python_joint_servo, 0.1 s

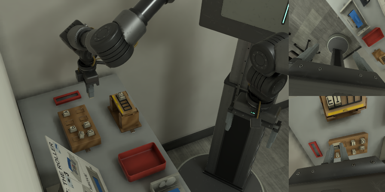R joints 70 4 116 103 70 -26 16, 314 -515 924, 1 -1 -100, 55 83 0, 18. L joints 99 14 -108 130 -72 -3 -156, 370 112 1120, 0 0 -100, 0 -100 0, 110. Torso joints 945. Base. Camera 1111 214 1905, -62 -38 -68, -53 85 2
right.servo_j([1.213, 0.077, 2.030, 1.801, 1.226, -0.453, 0.273])
right.gripper.move(0.018)
left.servo_j([1.724, 0.243, -1.886, 2.271, -1.263, -0.061, -2.716])
left.gripper.move(0.110)
torso.move(0.945)
base.move(0.000, 0.000, 0.000)

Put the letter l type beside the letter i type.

right.servo_j([1.205, 0.026, 2.069, 1.928, 1.239, -0.519, -0.276])
right.gripper.move(0.000)
left.servo_j([1.724, 0.244, -1.886, 2.272, -1.262, -0.062, -2.716])
